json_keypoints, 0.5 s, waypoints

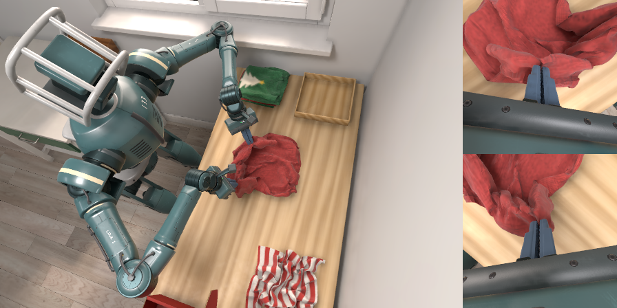R 414 -46 128, 31 33 -89, 78 -62 4, 3. L 422 140 128, 32 -30 -90, -72 -69 -3, 2. Base. Camera 627 -311 1045, -25 37 -89, 94 29 -14
{"right": {"points": [377.2, -85.9, 235.1, 405.2, -39.0, 127.6, 423.2, -53.2, 128.6]}, "left": {"points": [383.7, 175.0, 235.9, 414.3, 131.9, 127.6, 430.3, 147.1, 128.3]}, "base": [0.0, 0.0, 0.000]}

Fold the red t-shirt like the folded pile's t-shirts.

{"right": {"points": [403.2, -96.7, 296.0, 453.0, -59.5, 192.8, 465.3, -77.0, 194.6]}, "left": {"points": [407.4, 173.4, 296.8, 455.1, 138.0, 192.1, 466.7, 154.3, 193.8]}, "base": [-0.1, 0.0, 0.000]}
